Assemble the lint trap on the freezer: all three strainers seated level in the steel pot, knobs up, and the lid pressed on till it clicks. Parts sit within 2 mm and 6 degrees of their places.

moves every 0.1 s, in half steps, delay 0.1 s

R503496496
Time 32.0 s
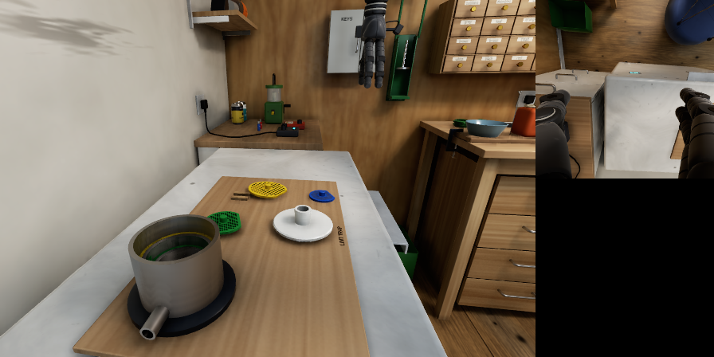C522 R579512477500600500486500401152t500408677i515590678m485590678e687403474

B500500505
B500500517
B500500532
R498498498 B500500546
B500500557
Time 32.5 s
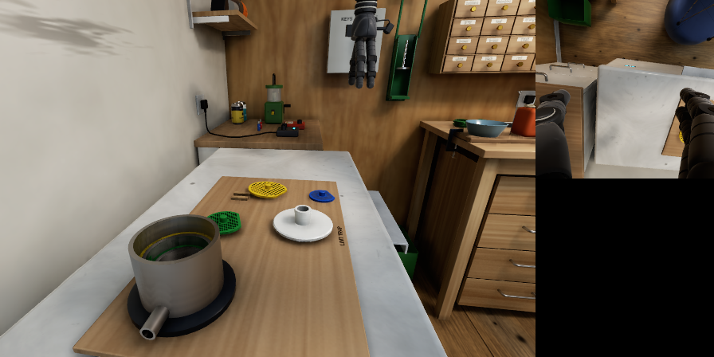C522 R566512470500600500493500400152t500408677i515590678m485590678e677403474

B500500564
B500500567
B500500566
B500500561
B500500552
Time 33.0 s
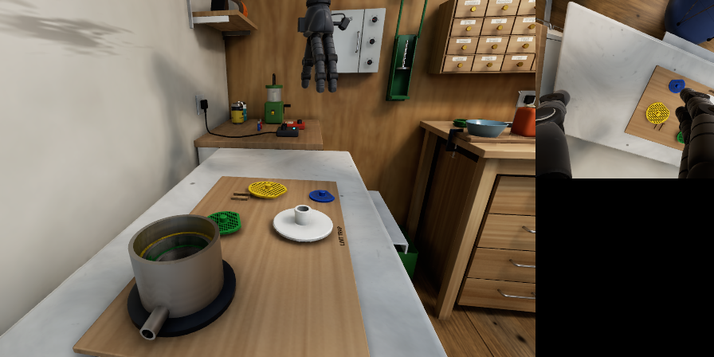C522 R528512438501600500518500402152t500408677i515590678m485590678e635403470

B500500539
B500500524
hold
hold
R504496499500500500500 B500500500
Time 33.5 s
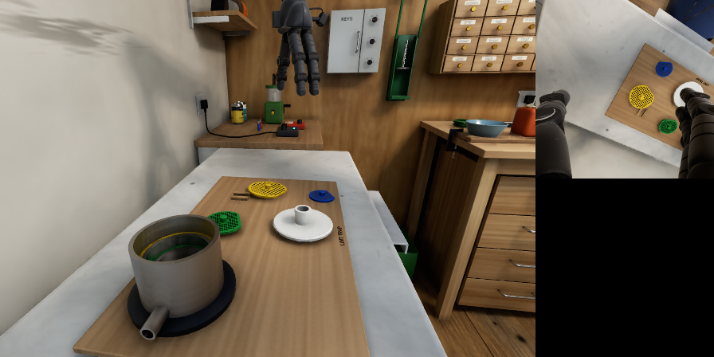C522 R515512423501600501528500404152t500408677i515590678m485590678e614403464

hold
hold
R500498498
hold
hold
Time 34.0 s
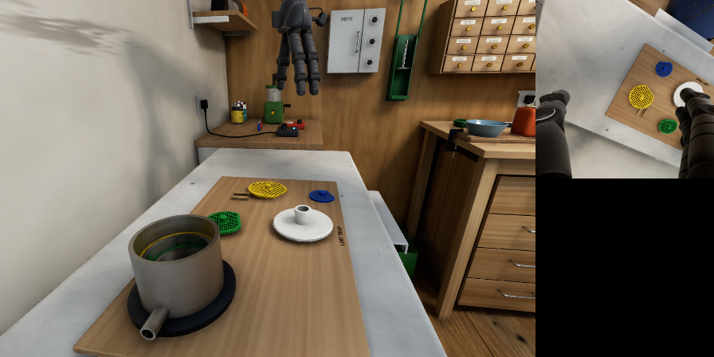C522 R514512423501600501528500404152t500408677i515590678m485590678e614403464

hold
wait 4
R505494497
R507494497
hold
hold
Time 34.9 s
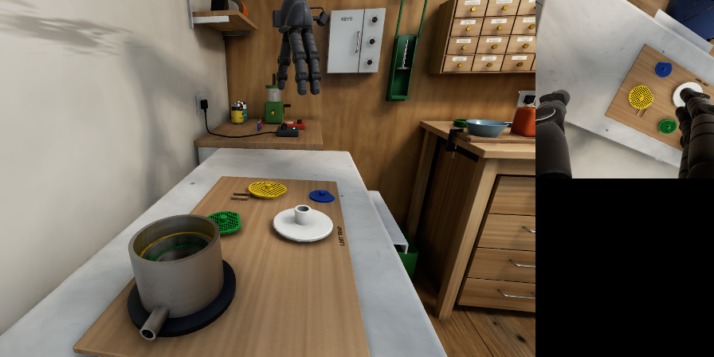C522 R515511423501600501528500404152t500408677i515590678m485590678e614403464

hold
R497510491502492500500e492484487
R495528483506480503500e482470473
R491552470509464506500e466486482
R486574459509450508500e450512496
R486590451511442508500
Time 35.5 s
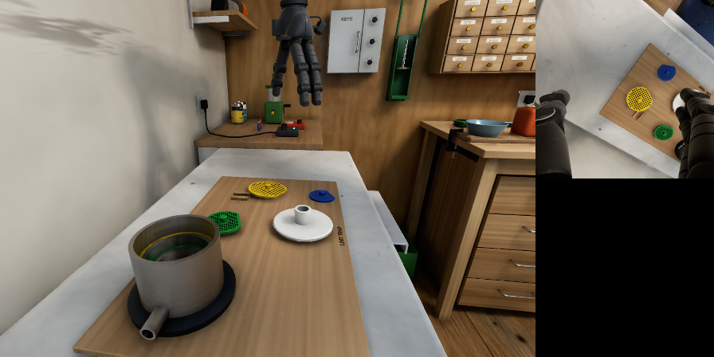C522 R513518419499600505543505410152t500408677i515590678m485590678e610398459

R491594446511440510500
R496594440508442513500
R501592443506446513500
R504580454504456511500e460572532
R504568464503468509500e470572534
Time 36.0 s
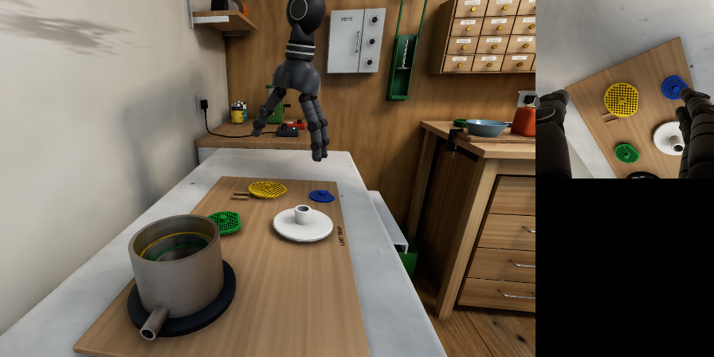C522 R510545405486599510582517446152t500408677i515590678m485590678e593406459

R504548478501482506500
R504526490499492504500
R503510494
hold
R502496498500500500500
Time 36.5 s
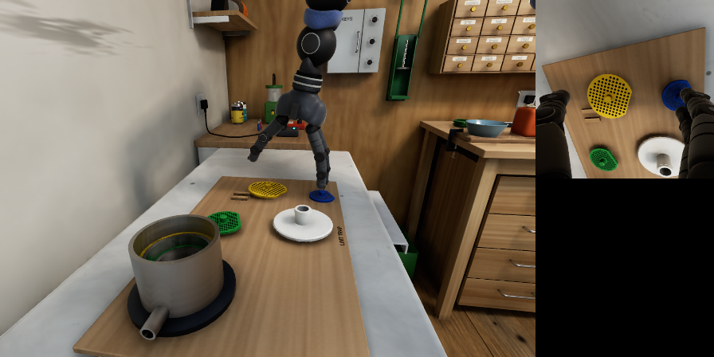C522 R510557400481598509589521460152t500408677i515590678m485590678e587416463

hold
R502498498
R502506498
R502512498500500498500
R502514498
R502514498
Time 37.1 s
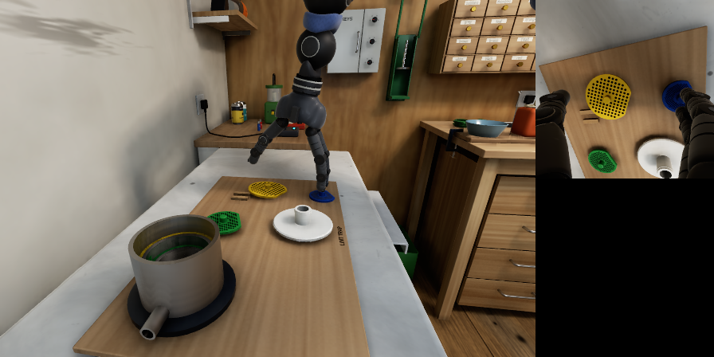C522 R511559400481598509589521460152t500408677i515590678m485590678e586417463

R502512498
R502512498
R500512500
R498514500
R498510500
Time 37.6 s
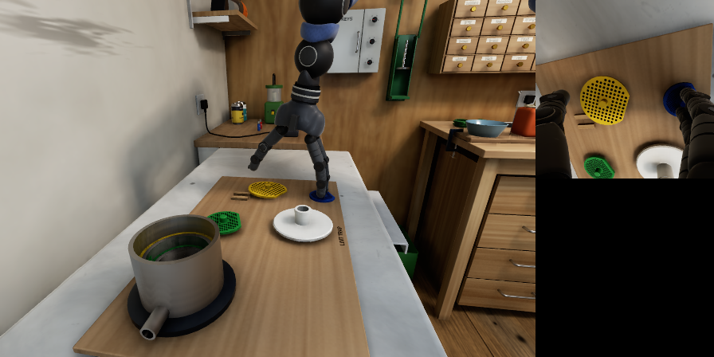C522 R510563400482598508590519460152t500408677i515591678m485591678e584419463

hold
Rm500498501
hold
R502502498
R502486498
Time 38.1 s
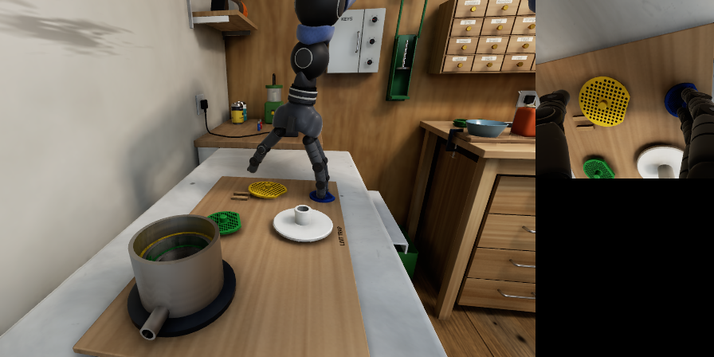C522 R510564400484598508590517460152t500408677i515592677m485592677e583420463

R501468496503502507500
R490448486501516504500
R478436474502532502500
R468438462502548500500m500501500
R463446451502558500500
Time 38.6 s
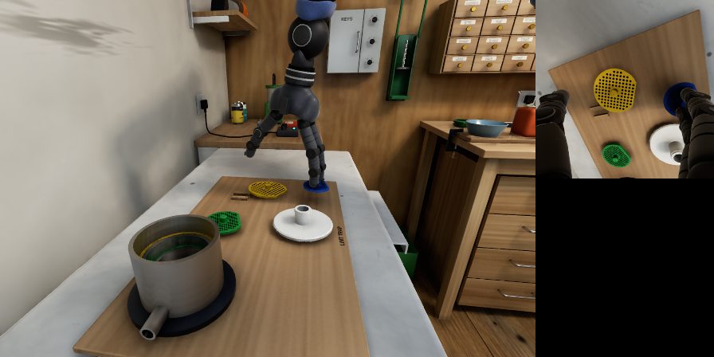C522 R506552397483598512581520445152t500408677i515591678m485591678e582413458

R464454447500560500500
R467458442500562500500
R470458438500564500500
R473460431500564502500
R474464423500562502500e438502445
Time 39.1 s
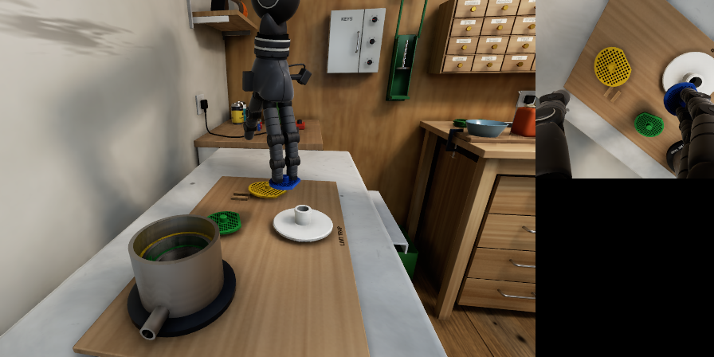C522 R497541381493598520536521409152t500408677i515591678m485591678e566398435

R475468419500562500500e435512449
R475472417498564500500e440502433
R475474409500564500500e442496423
R474480400500564500500
R473490396498562500500
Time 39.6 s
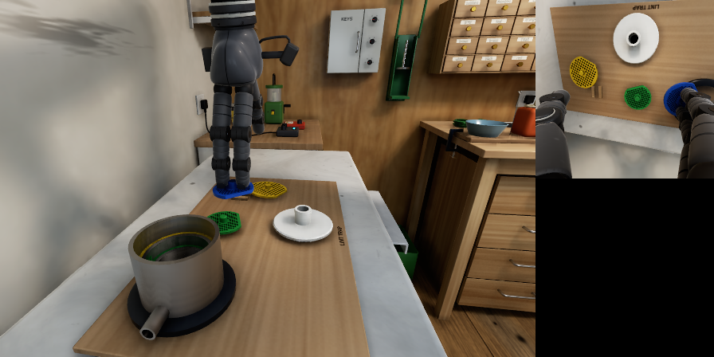C522 R489533354507598521470522407152t500408677i515591678m485591678e546396410

R475506407498552500500
R478520425500542500500
R487524455500526502500e461538481
R497522481498510502500e474540510
R503512496e488526514
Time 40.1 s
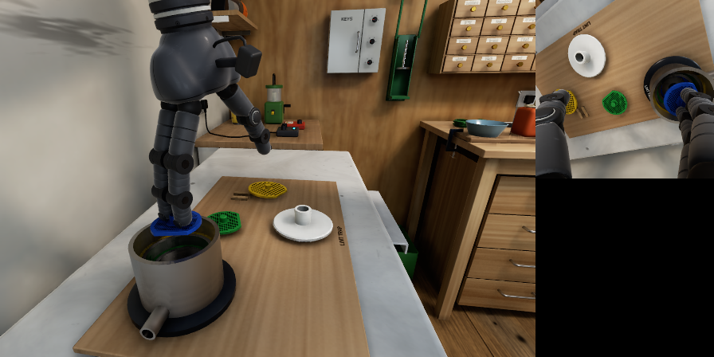C522 R484537337513598518442522422152t500408677i515591678m485591678e536401399

hold
hold
R498502500501494504500
R495510503503490505500
R497520504504492503500
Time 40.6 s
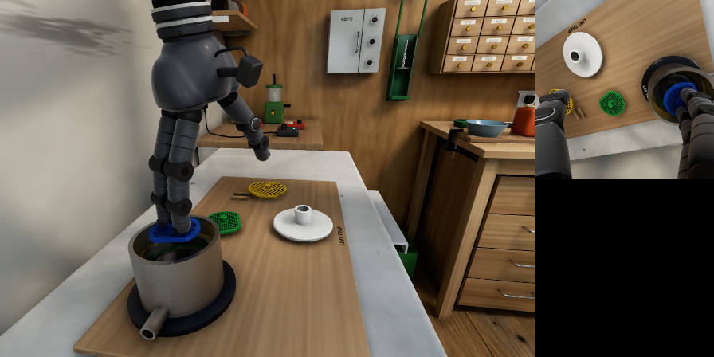C522 R483539337511598518443521420152t500408677i515591678m485591678e534403400

R500530500502498502500
R502534498
R502532498
R504526499
R504520499
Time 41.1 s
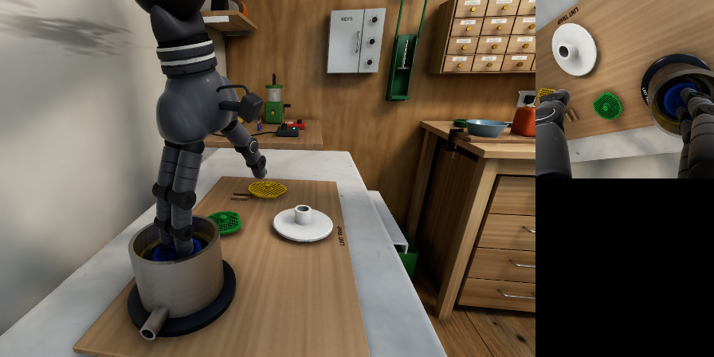C522 R482548337510598519444521420152t500408677i515591678m485591678e531407398

R502514498
R502512498
R502512498e487524508
R502514498e484534514
R502514500e486534514
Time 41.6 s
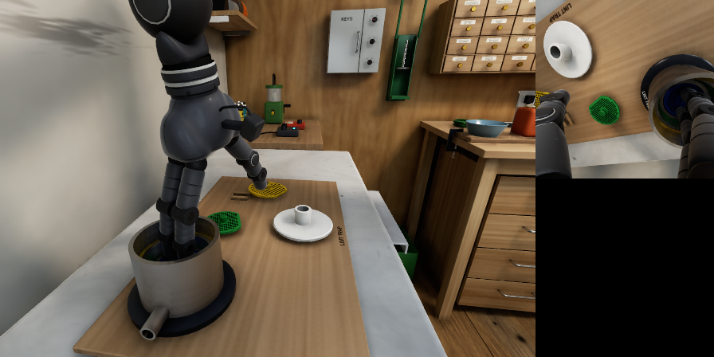C522 R483553337510598519444521420152t500408677i515591678m485591678e529410398

R502510500e488530512
Re491520507
hold
hold
hold
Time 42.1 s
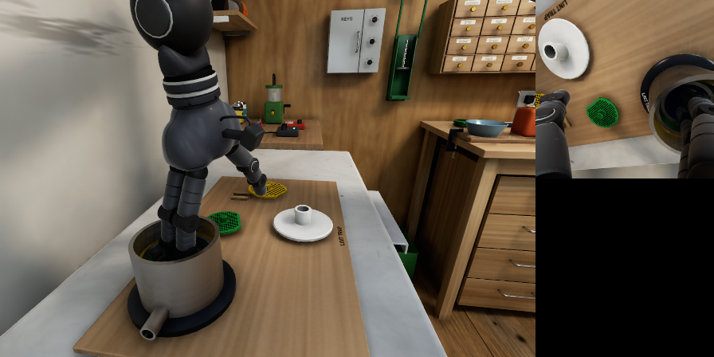C522 R482555337509598519444521420152t500408677i515591678m485591678e527415401

R502498498i500515493
Ri500518491
Ri500518490
Ri500518489
Ri500518489
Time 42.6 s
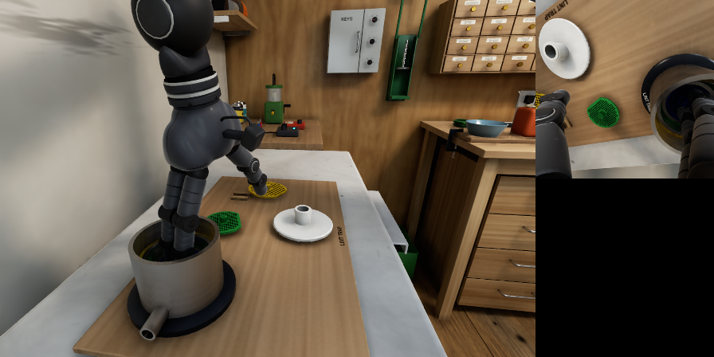C522 R483556338509598519444521420152t500408677i515599674m485593678e527415401

hold
Ri500518489
hold
Ri500517489
Ri500515490
Ri500514491
Ri500516490
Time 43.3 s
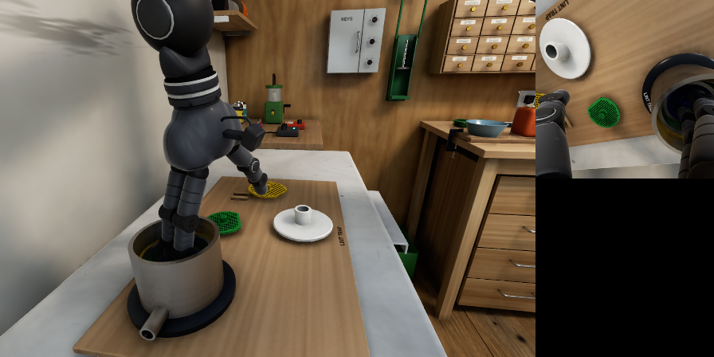C522 R483555338510598519444521420152t500408677i515600674m485593678e527415401

R501496494i500518489
R501492494
R499482494
R499466494i500516489
R501448496i500508494
R504432499i500496502
R504424499i500491506
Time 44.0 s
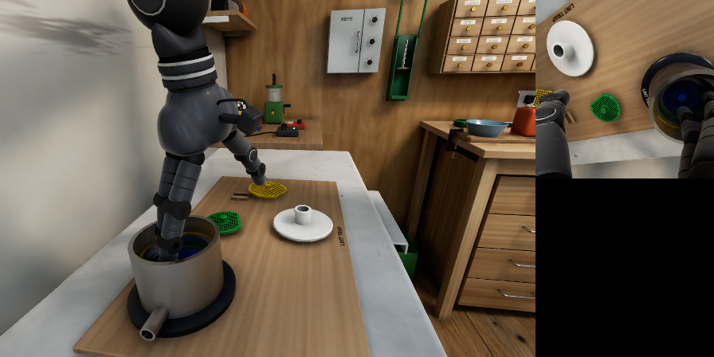C522 R482549337509598519444521420152t500408677i515614665m485592678e529412401

R502434500i500491506e518478503
R502452498e510488502
R502474498
hold
hold
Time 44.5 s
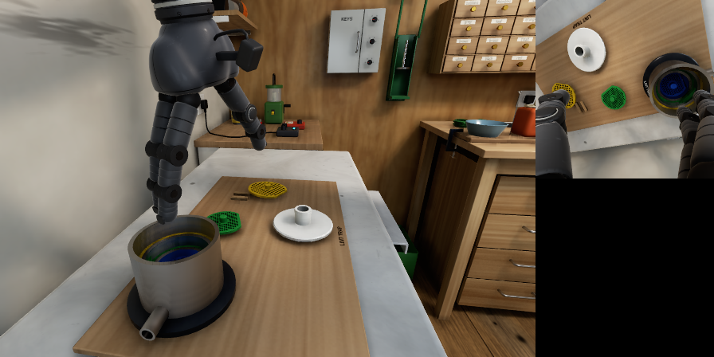C522 R482535338509598519444521420152t500408677i515605671m485592678e534405403

hold
hold
Ri500486507m500498500
hold
hold
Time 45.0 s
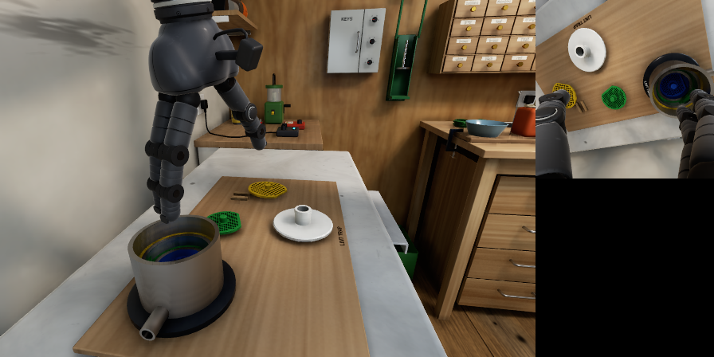C522 R482535338509598519444521420152t500408677i515598675m485590678e534405402

hold
Rm500501500
hold
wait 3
R504498513
R509500532
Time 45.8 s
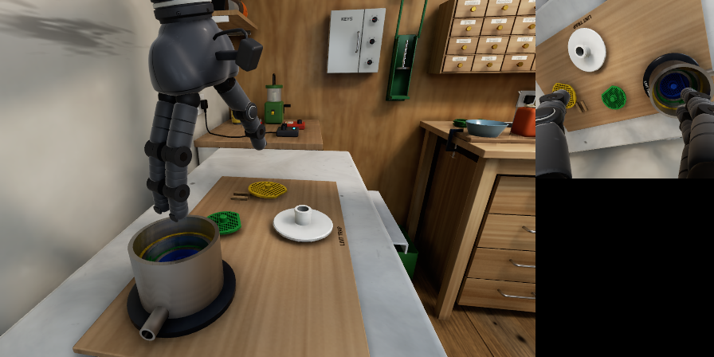C522 R482535338509598519444521420152t500408677i515591678m485591678e534405402

R515506559
R519514584498500498500
R519524594
R519534594e530520564
R520542590500498498500e530512552
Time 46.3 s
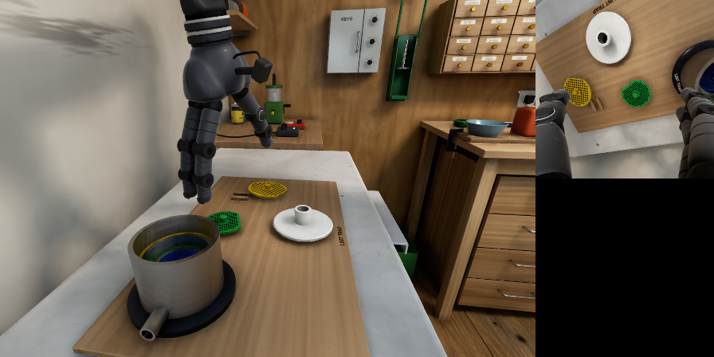C522 R486540359511598518445521419152t500408677i515591678m485591678e541408418

R519546584e524520551
R515548567500500500500
R512548549
R508536526
R505522509
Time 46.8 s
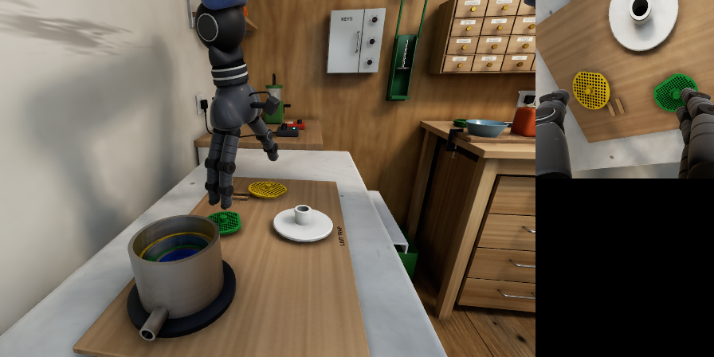C522 R489553378512598517445521419152t500408677i515591678m485591678e547414431

R502508500
hold
R502496498500500500500
R502496498
R502498498
R503504496
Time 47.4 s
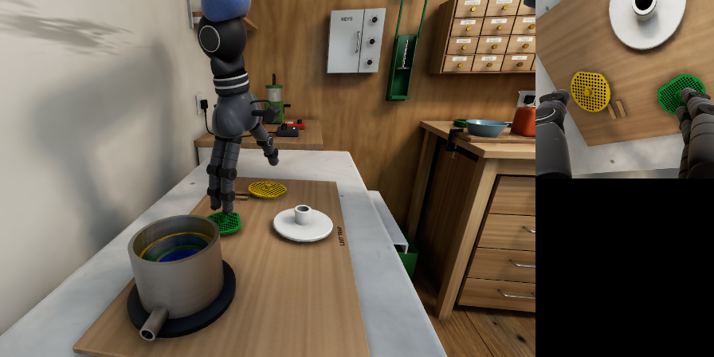C522 R489556379512598517445521419152t500408677i515591678m485591678e546416432

R503512494
R503514496
R502512498
R504512499
R504512499
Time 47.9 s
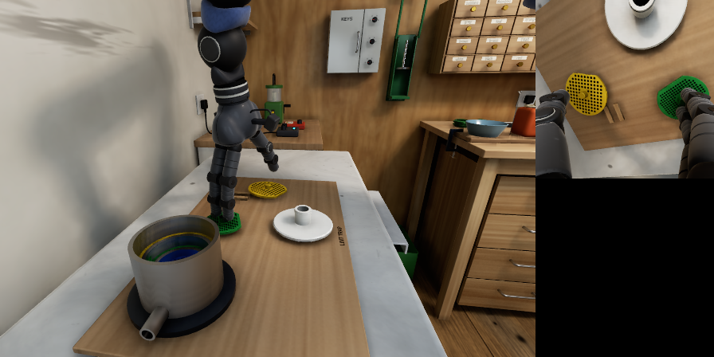C522 R489560378512598517445521419152t500408677i515591678m485591678e544417431

R504512501
R504514503
R504512503
Rm500498501
hold
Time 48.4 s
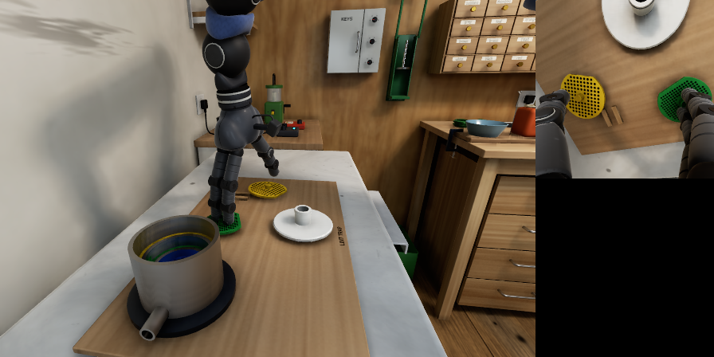C522 R489562378510598515445518418152t500408677i515592678m485592678e545419433

hold
R504490501
R502470500505496495500
R489438504505478497500
R475416506504458499500
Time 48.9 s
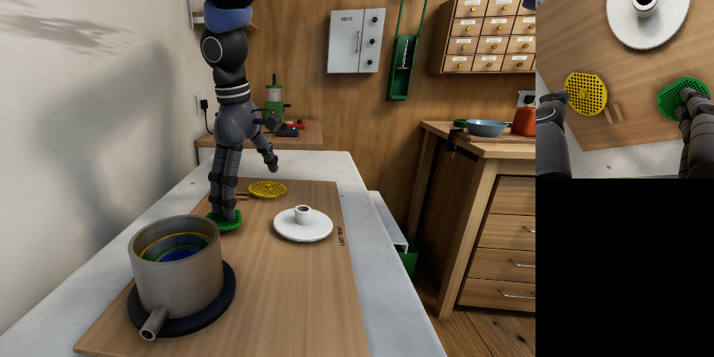C522 R489558379511598516449520416152t500408677i515591678m485590678e546418433

R467416505502446500500m500501500
R459428503502438500500
R453436500502436500500e508468479
R452440494502436500500
R456442487500436500500
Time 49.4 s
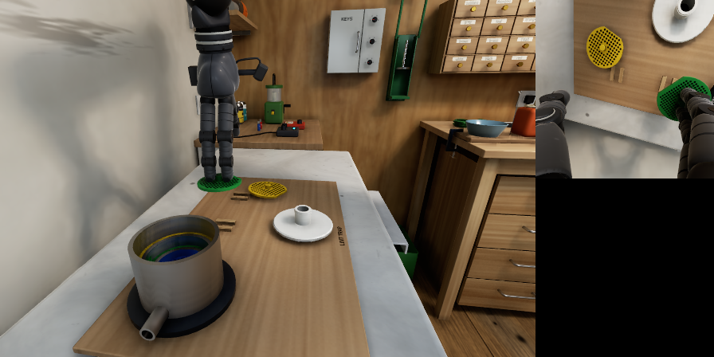C522 R477538380500598520501520402152t500408677i515591678m485591678e551405427

R457444481500436502500
R458448471500436502500
R459454465502436502500e495498491
R460462457500436502500e489516504
R463468451500436500500e490508496
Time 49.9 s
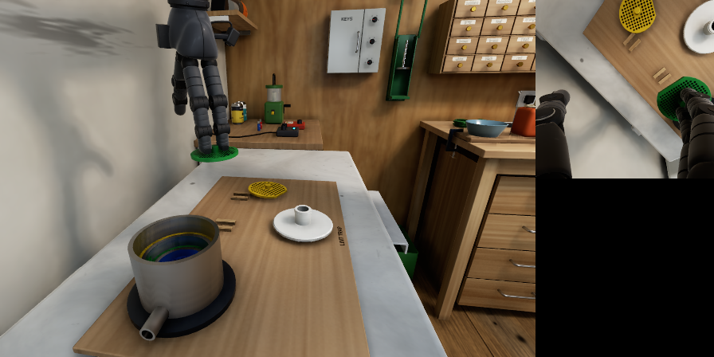C522 R464524372488598517558521421152t500408677i515591678m485591678e553397422

R467472444500436502500e485512495
R470476434500436502500e480520501
R477484431500436502500e481514493
R482490426498436502500e477520492
R487494419498436500500e472528497
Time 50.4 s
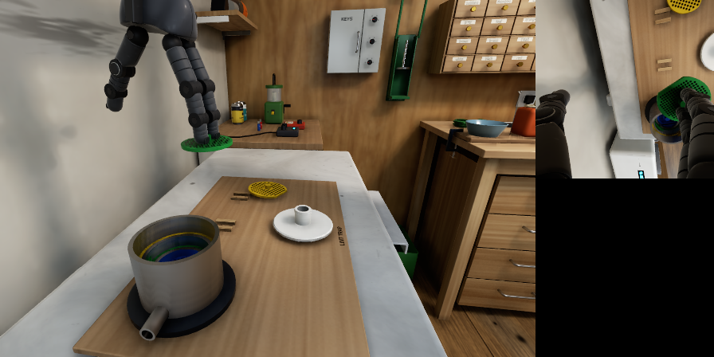C522 R455519355481598507593521470152t500408677i515591678m485591678e550399420

R491500417500436500500e472520487
R496508416500436502500
R503512411498436502500e470522483
R509516410498436500500e465536490
R512522413498436500500e465528480
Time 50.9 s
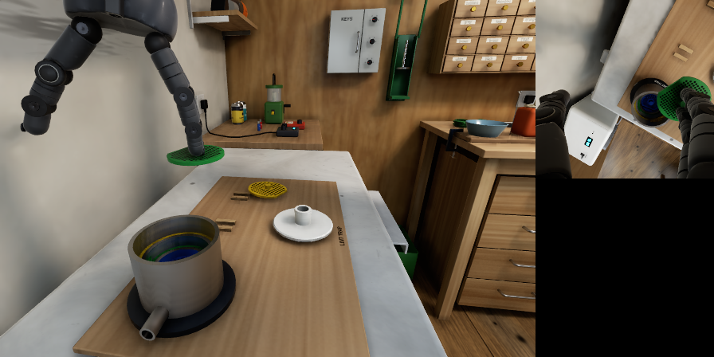C522 R453521331481598494593520531152t500408677i515591678m485591678e543403414

R516526414498436500500e470514471
R522524416498436502500e475508467
R527528421498436500500e475510467
R530530426498438500500e468526474
R528534440498446500500e465542488
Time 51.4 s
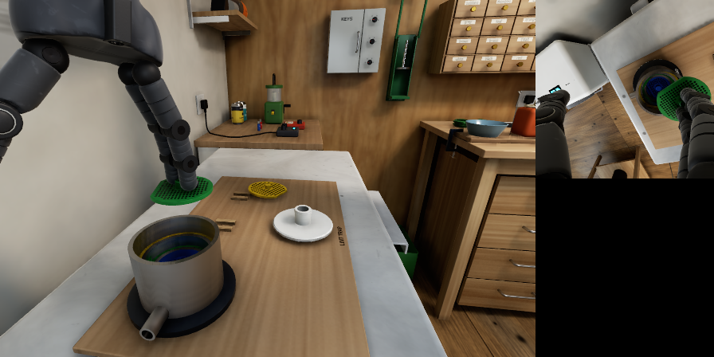C522 R459529308488598484558520579152t500408677i515591678m485591678e535405404

R524534453498456500500e471536489
R517528472498472500500
R511520486498488500500
R507510495500496500500
hold
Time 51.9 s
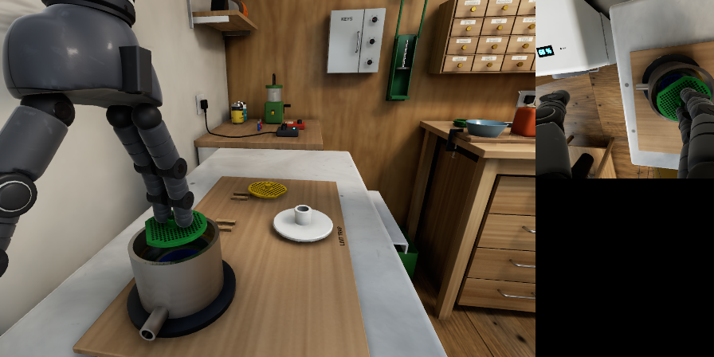C522 R463538299494598480532521592152t500408677i515591678m485591678e529412400

hold
hold
R498504500498500498500
R498510502497500495500
R500518500
R502522498
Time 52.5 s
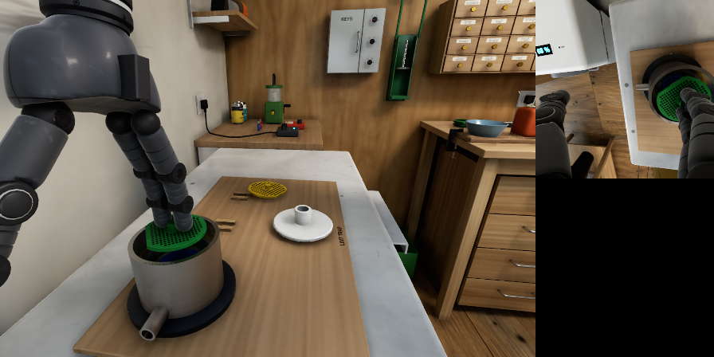C522 R463540299495598479532521592152t500408677i515591678m485591678e528413400

R502522498
R502520498
R502516498
R502512498
R502512498
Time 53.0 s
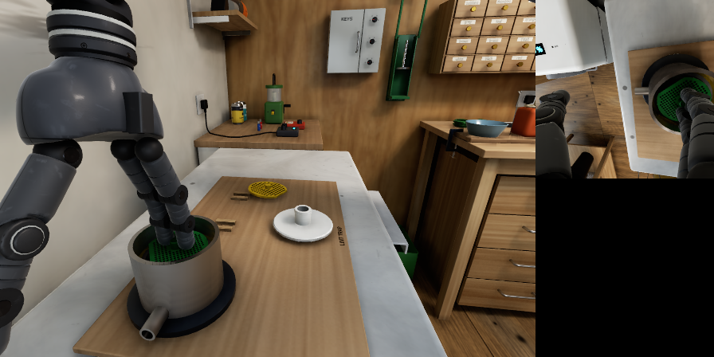C522 R462546299496598479532521592152t500408677i515591678m485591678e526416400

R502512500
R502512500e491518503
R502510498e491518503
R502510498e492514501
R502512498e492514501
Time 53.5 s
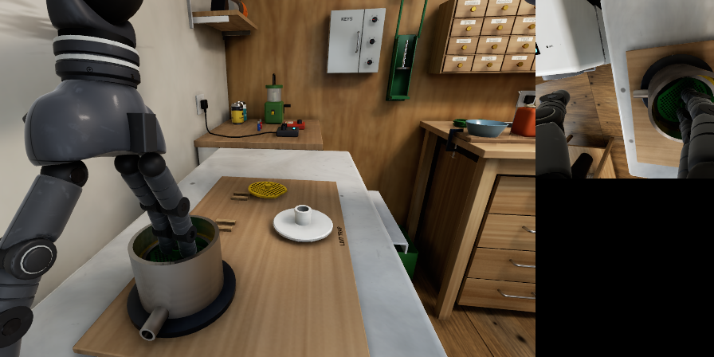C522 R462550299496598480533521592152t500408677i515592678m485592678e525418399

hold
R502508498
hold
hold
Ri500508496
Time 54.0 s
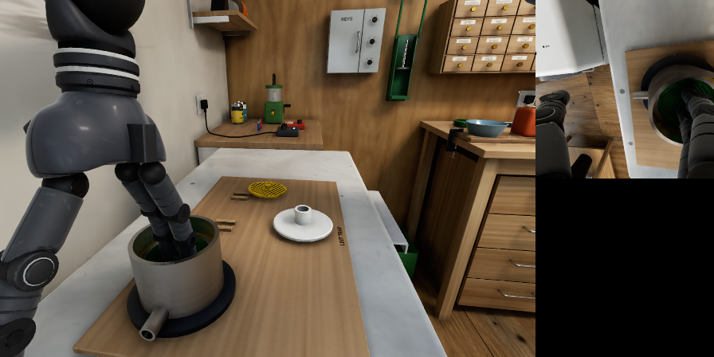C522 R462552299496598480533520592152t500408677i515592678m485592678e524419399

Ri500518490
Ri500518490
Ri500518489
Ri500505497
Ri500497502
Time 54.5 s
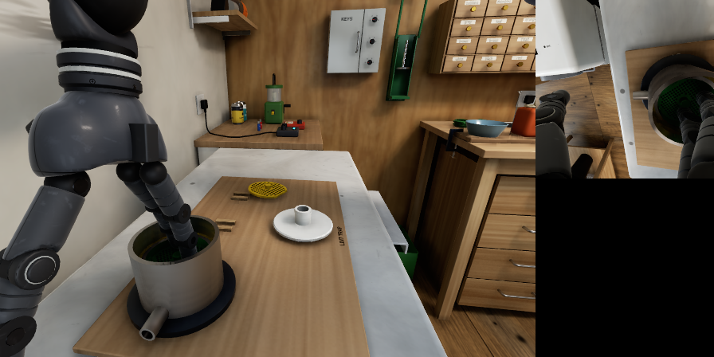C522 R462552299496598479533521592152t500408677i515611667m485593678e524419400

Ri500491506
Ri500491506
hold
hold
R504492499
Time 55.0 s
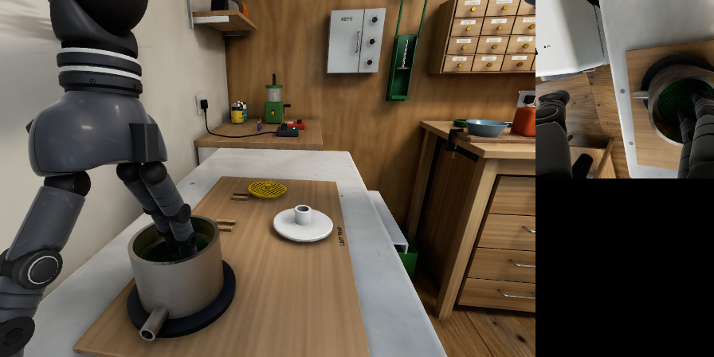C522 R463552299496598479533521592152t500408677i515603673m485593678e524419400

R504484499
R505468497
R505454497
R504448499
R502448498e512486504
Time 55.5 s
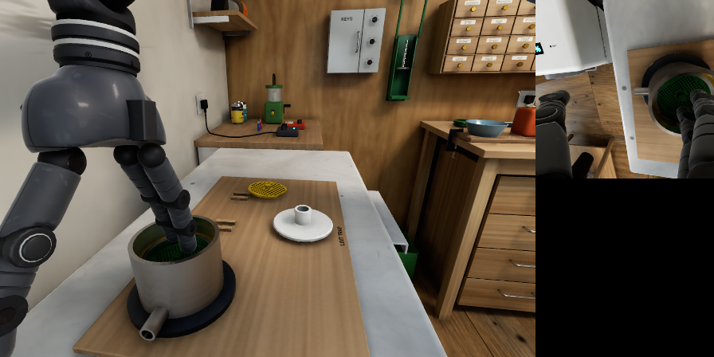C522 R463546299496598479533521592152t500408677i515602673m485592678e526416400

R502452498e510488504
R502460498e508488501
R502476498e502494498
R502490498e498502500
hold
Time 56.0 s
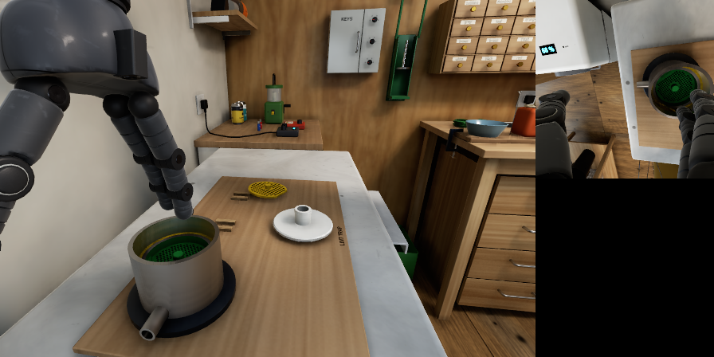C522 R463535299496598479533521592152t500408677i515602673m485592678e529411401

hold
Ri500491504m500499500
Ri500489505
Ri500490504
hold
hold
